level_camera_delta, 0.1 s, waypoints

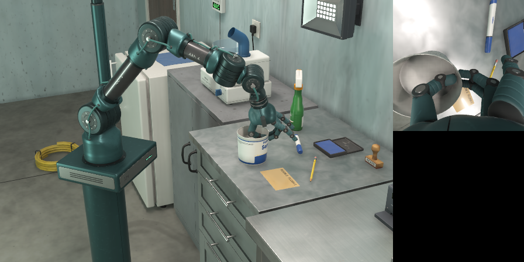R 230 819 1693, 26 95 18, 97 -25 -5, 0, tips 0 -13 129, 35 86 140, 12 6 130, -12 5 130, -35 86 140. Camera 900, -1 42 91, 100 3 0

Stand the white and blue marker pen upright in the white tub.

R514499499500500500499t500500501i500500500m500500499r500499500l500500500
